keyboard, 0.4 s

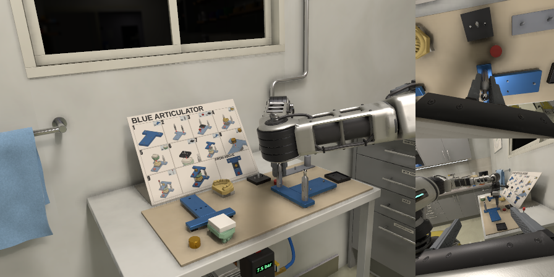R 633 205 1030, -91 15 -38, -39 -6 92, 110. L 193 399 947, 0 100 0, 99 0 12, 17. Base. Camera 474, -2 28 96, 100 8 0

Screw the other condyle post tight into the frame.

L> d1 s1 e50 x17
